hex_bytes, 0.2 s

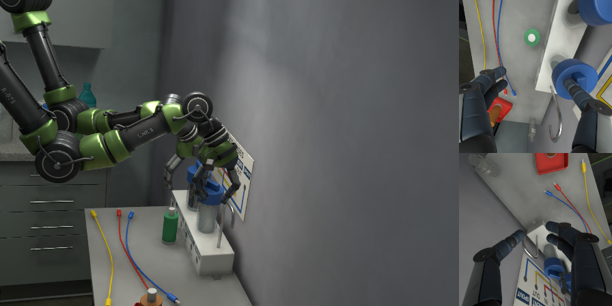R 38 565 1141, 0 100 0, -98 0 21, 34, tips 0 -26 146, 12 24 146, -12 25 147. L -42 638 1357, 0 100 0, 91 0 42, 92, tips 0 55 146, 12 -54 146, -12 -54 146. Base. Camera 881, 5 36 93, 99 -13 0

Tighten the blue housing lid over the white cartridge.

800800800800800800BA380080080080080080080080080076B9478048017FB63147A8007ED803800800800800800800800800800
